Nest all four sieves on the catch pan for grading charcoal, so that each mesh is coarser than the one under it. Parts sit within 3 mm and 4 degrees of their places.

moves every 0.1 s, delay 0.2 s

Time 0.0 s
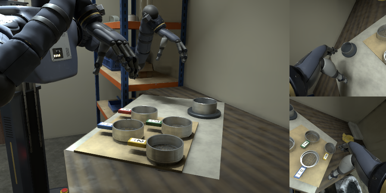C515 R481525410500600500595500468096t515488623i521606624m504606625r487607622l472604602e423525364 L530527516500600500405500532096t515512623i521394624m504394625r487393622l472396602e490539574

hold
R500498500 L500498500
R500494500e500494500 L500494500e500494500
R500487500e500487500 L500488500e499487500
R500481500e499481500 L499481500e499481500
R499477500e500478500 L499476500e500477500
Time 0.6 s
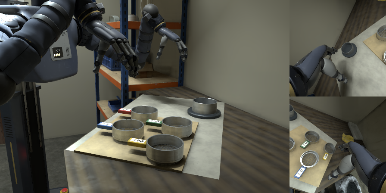C515 R481523410500600500595500468096t515488623i521606624m504606625r487607622l472604602e424524364 L531525516500600500405500532096t515512623i521394624m504394625r487393622l472396602e491538574

R499473500e502475500 L500473500e502474499
R500474500e503475500 L500474500e502475499
R501477500e502477500 L500477500e501478499
R500479500e501479500 L500479500e500480499
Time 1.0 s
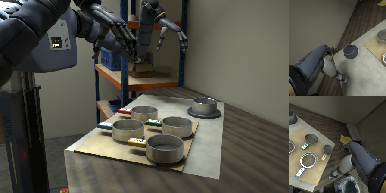C515 R481512410500600500595500468096t515488623i521606624m504606625r487607622l472604602e424515364 L530515516500600500405500532096t515512623i521394624m504394625r487393622l472396602e491528574

R499479500e500479500 L500479500e500479500
R499479500e500479500 L500479500e500479500
R500480500e500480500 L500480500e499480500
R500479500e500479500 L500479500e500479500
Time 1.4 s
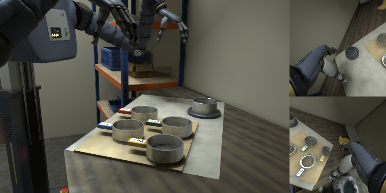C515 R481503410500600500595500468096t515488623i521606624m504606625r487607622l472604602e424505364 L531505516500600500405500532096t515512623i521394624m504394625r487393622l472396602e491519574

R500479500e500479500 L500479500e500479500
R500480500e500480500 L499480500e499480501
R500479500e500479500 L499479500e500479500
R500480500e500479500 L500480500e500480500
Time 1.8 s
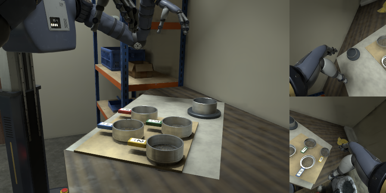C515 R481494410500600500595500468096t515488623i521606624m504606625r487607622l472604602e424496364 L531496516500600500405500532096t515512623i521394624m504394625r487393622l472396602e491510574

R500481500e500480500 L500481500e500481500
R500482500e499482500 L500482500e499482501
R500485500e497483500 L500485500e497483502
R499492501e496489500 L500492500e497489502
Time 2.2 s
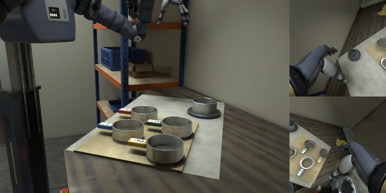C515 R481486410500600500595500468096t515488623i521606624m504606625r487607622l472604602e424487364 L530488516500600500405500532096t515512623i521394624m504394625r487393622l472396602e491501574

hold
R500500500
hold
hold
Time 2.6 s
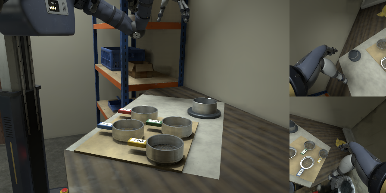C515 R481483411500600500595500468096t515488623i521606624m504606625r487607622l472604602e423483364 L530485516500600500405500532096t515512623i521394624m504394625r487393622l472396602e490496574

hold
hold
Ri501500500r500494501l500499500
R500499500i502500500m501500500r500467498l502482507 L500499500
Rm502500500r502439474l505451500
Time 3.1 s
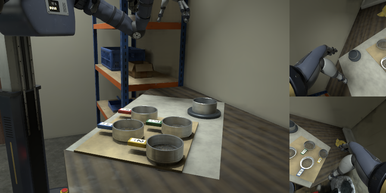C515 R481483410500600500595500468096t515488623i521606624m504606625r487607622l472604602e423483364 L530485516500600500405500532096t515512623i521394624m504394625r487393622l472396602e490496574

Rr502446453l507438474
Ri501500500r504472453l505458454
Rl503485462
Rr500499492l500501483
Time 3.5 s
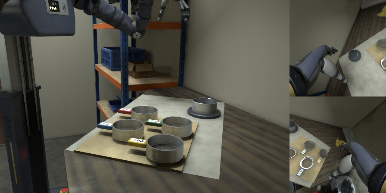C515 R481483410500600500595500468096t515488623i523606624m506606625r489546596l476552601e423483364 L531485516500600500405500532096t515512623i521394624m504394625r487393622l472396602e490496574

Rr500500498l500501494
R501504500t500507501i500489501m500493500r500500496l501501496
R503513499500500499500t500512501i500487501m500488500e488499494
R505525498t500508501i500494500m500488500e478496489
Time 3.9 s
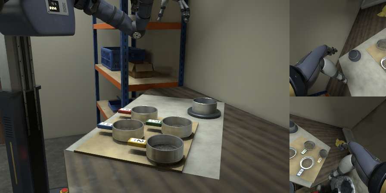C515 R481483410500600500595500468096t515488623i524605624m506606625r490540570l478539562e423483364 L531485516500600500405500532096t515512623i521394624m504394625r487393622l472396602e490496574

R507538497500500498500t500505500i500497500m500495500e473500490
R509547496501500497500t500503500e473511495
R511551496501500497500t500508501i500495501m500498500r500501498l500500499e476519499
R512552496500500497500t500503500i500499500m500499500r500501499l500500501
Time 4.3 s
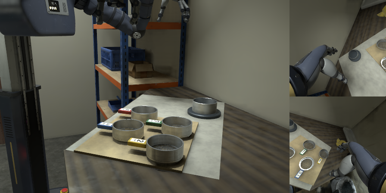C515 R484493410501600500595499468081t515498624i524594625m506594625r490540567l479539559e416482361 L531485516500600500405500532096t515512623i521394624m504394625r487393622l472396602e490496574

R512553496500500497500t500500499l500500501e481525506
R511553496500501497500t500498500r500500501
R511553497500501497500t500498500
R511553497501500496500
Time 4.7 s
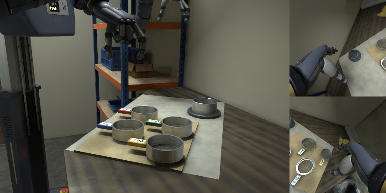C515 R489515408505600500595495468074t515503624i524591626m506593625r490541566l479539560e407491362 L531485516500600500405500532096t515512623i521394624m504394625r487393622l472396602e490496574

R512553496501500496500
R512552496500500497500
R511550497500500497500
R509542497500500497500e497514509
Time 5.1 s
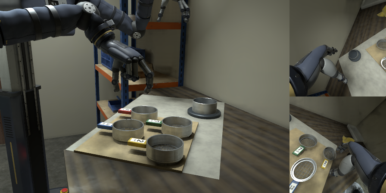C515 R494538407509600501594492468077t515501624i524592626m506593625r490540566l479539560e401500365 L530485516500600500405500532096t515512623i521394624m504394625r487393622l472396602e490496574

R506530498e499509506
R504517499
R502508500500500499500
hold
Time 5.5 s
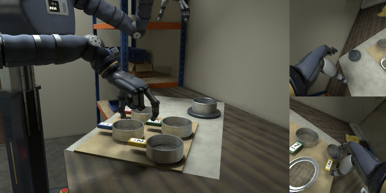C515 R498555405512599501594489468077t515501624i524592625m506593625r490540566l479539560e400506369 L531485516500600500405500532096t515512623i521394624m504394625r487393622l472396602e490496574

hold
hold
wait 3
R499509500
R499518500
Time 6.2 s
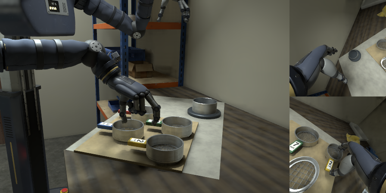C515 R498558405513599501594488468077t515501624i524592625m506593625r490540566l479539560e400507370 L531485516500600500405500532096t515512623i521394624m504394625r487393622l472396602e490496574

R500526499
R500529499
R500526499
R499519499
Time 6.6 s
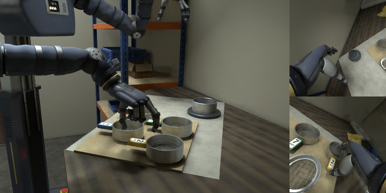C515 R498564405513599501594488468077t515501624i524592625m506593625r490540566l479539560e399510371 L530485516500600500405500532096t515512623i521394624m504394625r487393622l472396602e490496574

R499510499
hold
R500500501
Rt500504500i500496500m501496500
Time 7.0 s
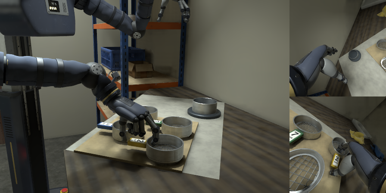C515 R498573405513599501594488468077t515501624i524592625m506593625r490540566l479539560e399513374 L531485516500600500405500532096t515512623i521394624m504394625r487393622l472396602e490496574

Rt500512500i500489500m501488500
Rt500512500i500488500m500488500
Rt500511500i500490500m500489500
Rt500506500i500498500m500498500r500500499l500500499
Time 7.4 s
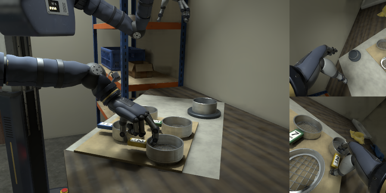C515 R498573405513599501594488468067t515506625i524587626m507588625r490540566l479539560e399513374 L531485516500600500405500532096t515512623i521394624m504394625r487393622l472396602e490496574

Rt501518498i499493499m500494498r500500497l500500497
Rt502530495i499488499m499489497l501500497
Ri499486499m499488497r500500497
Rt502531494i499482498m499484497r500500497l501501497
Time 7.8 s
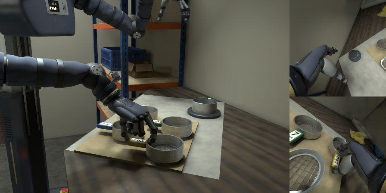C515 R498573405513599501594488468056t515511624i523583625m507582625r490540564l478539558e399513374 L530485516500600500405500532096t515512623i521394624m504394625r487393622l472396602e490496574

hold
Rr500500497l500500498
Ri499483497r500500497l500500498
hold
R500498500t503529494i499485498m500487497r500501497l500501498
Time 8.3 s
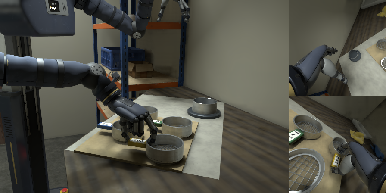C515 R498573405513599501594488468055t515511625i523582626m506581625r490540560l479540554e399513374 L531485516500600500405500532096t515512623i521394624m504394625r487393622l472396602e490496574

R500490500i499486498l500501498
R500478500t502528495i499487498m500488497e502490492
R502464503500499499500t502527495m499488497r500501499l500501499
R506455509500497500500t502526495
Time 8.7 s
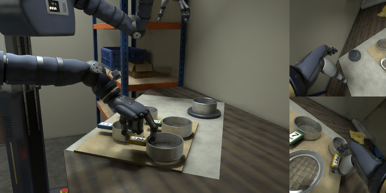C515 R498570405513599501594488468055t515511624i523581625m507581625r490541557l478541552e399512373 L531485516500600500405500532096t515512623i521394624m504394625r487393622l472396602e490496574

R513457520500494500500t502525496r499501499
R521464531500491500500i500487499m500489498r499502499
R527476540500489500500
R530485544500487500500e540503516
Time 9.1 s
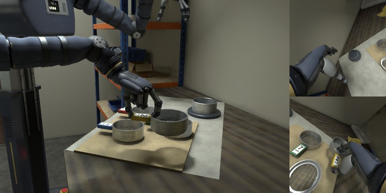C515 R502553411513599502596488474055t515511624i523581625m506581625r490542556l478542551e403508370 L530485516500600500405500532096t515512623i521394624m504394625r487393622l472396602e490496574

R530490546500487500500e540502519
R530490546500487499500e539501522
R529491546500487499500e537500524
R529492546500487499500e537498525
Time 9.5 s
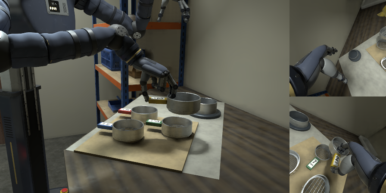C515 R514547430511599505599489492055t515511624i524582626m507581626r490543556l478542551e419509377 L531485516500600500405500532096t515512623i521394624m504394625r487393622l472396602e490496574

R530493546500487499500
R530494546500487499500
R530494546501487499500
R530496546501487500500
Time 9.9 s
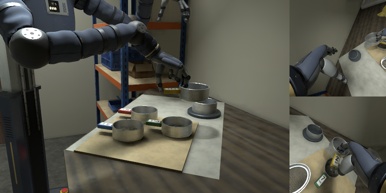C515 R527544450511599506599489511055t515511624i524582626m507581626r490543556l478542551e436508389 L531485516500600500405500532096t515512623i521394624m504394625r487393622l472396602e490496574

R530497546500487499500
R530498545500487499500
R528499543500488499500
R526499540501489499500e524482538
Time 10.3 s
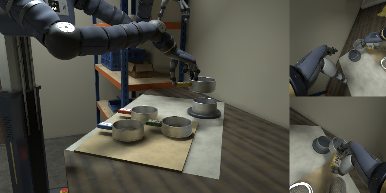C515 R540543470509599509595489531055t515511624i524582626m507581626r490543556l478542551e450504404 L531485516500600500405500532096t515512623i521394624m504394625r487393622l472396602e490496574

R520499531501492499500e519481529
R513499519500495499500e513483518
R506499508500497499500e507491508
R502499502e502497502
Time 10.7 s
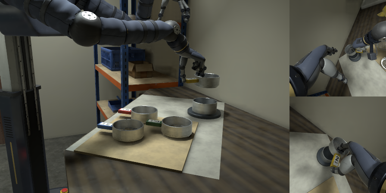C515 R550542486508599510589489544055t515511624i524582626m507581626r490543556l478542551e460497420 L531485516500600500405500532096t515512623i521394624m504394625r487393622l472396602e490496574

hold
hold
hold
hold
hold
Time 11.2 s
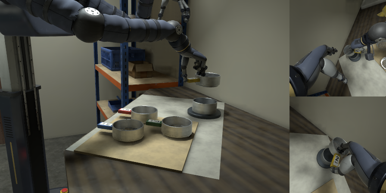C515 R551542487508599510588488546055t515511624i524582626m507581626r490543556l478542551e462494422 L531485516500600500405500532096t515512623i521394624m504394625r487393622l472396602e490496574

R499508499e500500499
R498517500e500499499
R498527500500500499500e501499501
R499531500e501499504
R499528500e501500506
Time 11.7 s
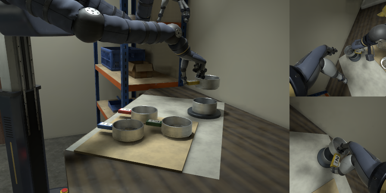C515 R550546487508599510588488546055t515511624i524582626m507581626r490543556l478542551e462494422 L531485516500600500405500532096t515512623i521394624m504394625r487393622l472396602e490496574

R499521500e500502506
R499514500
R500510500
R500508500
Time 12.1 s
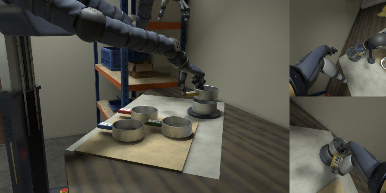C515 R550558487508599510588488546055t515511624i524582626m507581626r490543556l478542551e462494425 L531485516500600500405500532096t515512623i521394624m504394625r487393622l472396602e490496574

R500506500
R500503500
hold
hold
